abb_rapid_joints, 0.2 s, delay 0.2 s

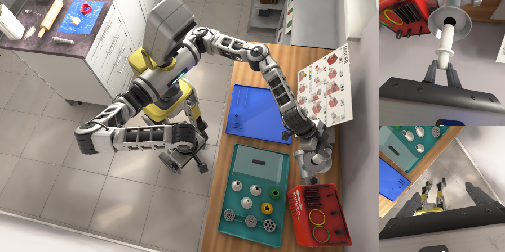R joints 149 42 -125 94 -49 97 -138, 404 -230 1259, 0 0 -100, 0 -100 0, 110. L joints 106 7 -105 43 -111 62 -121, 739 134 1192, 74 20 -64, -26 96 0, 24. Torso joints 474. Base. Camera 627 -367 2076, -35 25 -90, 73 68 -9
T_ROB_R: MoveAbsJ [148.5,41.6,-124.9,94.2,-49.2,96.8,-138.4], vmax, fine, tool0;
T_ROB_R: g_MoveTo 110.0;
T_ROB_L: MoveAbsJ [106.0,6.9,-105.2,43.0,-111.1,62.5,-120.6], vmax, fine, tool0;
T_ROB_L: g_MoveTo 24.2;
Set_torso [474.4];
Set_base [0.0,0.0,0.0];

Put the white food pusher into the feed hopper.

T_ROB_R: MoveAbsJ [148.5,41.7,-124.9,94.2,-49.3,96.8,-138.4], vmax, fine, tool0;
T_ROB_L: MoveAbsJ [104.4,8.7,-106.3,46.8,-113.1,60.8,-116.5], vmax, fine, tool0;
T_ROB_L: g_MoveTo 0.0;
